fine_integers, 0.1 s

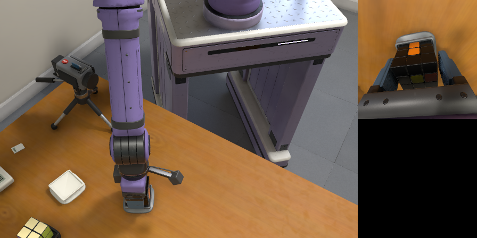R 722 -453 801, 0 0 -100, 98 -22 0, 71. Camera 1165 -444 1584, -63 14 -76, 20 98 1
72193,-45311,80117,24535,19595,-68,7075

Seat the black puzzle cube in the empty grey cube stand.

72181,-45340,80095,24534,19588,-68,7170
